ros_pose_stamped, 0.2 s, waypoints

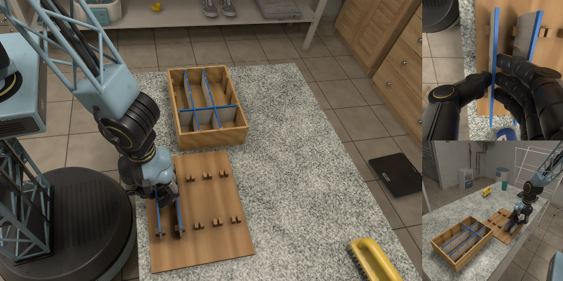R 411 -337 942, 9 0 -100, 99 -11 9, 0, tips 0 -11 175, 30 10 178, 0 10 178, -30 10 177. Camera 385 -697 1610, 25 57 -79, 95 -30 8
pose: {position: {x: 0.4106, y: -0.3372, z: 0.9415}, orientation: {x: 0.744, y: 0.667, z: 0.033, w: 0.032}}
gripper: {position: 0.0000}
thumb: {thumb_x: 0.0000, thumb_y: -0.0111, thumb_z: 0.1755}
index: {index_x: 0.0303, index_y: 0.0102, index_z: 0.1775}
middle: {middle_x: 0.0000, middle_y: 0.0102, middle_z: 0.1779}
ring: {ring_x: -0.0303, ring_y: 0.0105, ring_z: 0.1775}

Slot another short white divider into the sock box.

pose: {position: {x: 0.4106, y: -0.3373, z: 0.9514}, orientation: {x: 0.744, y: 0.667, z: 0.033, w: 0.032}}
thumb: {thumb_x: 0.0000, thumb_y: 0.0107, thumb_z: 0.1640}
index: {index_x: 0.0303, index_y: -0.0003, index_z: 0.1731}
middle: {middle_x: 0.0000, middle_y: -0.0023, middle_z: 0.1729}
ring: {ring_x: -0.0303, ring_y: -0.0007, ring_z: 0.1729}
